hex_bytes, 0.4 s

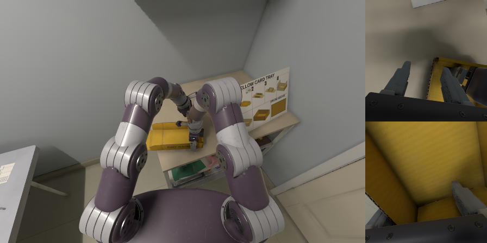R 70 719 422, 6 100 -2, 18 1 98, 94. L 64 630 544, 45 88 12, 7 10 -99, 58. Base. Camera 735, 0 78 62, 100 0 0

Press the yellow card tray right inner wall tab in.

7FC8038028008008000008B18078B28067FF7F25D1800800800
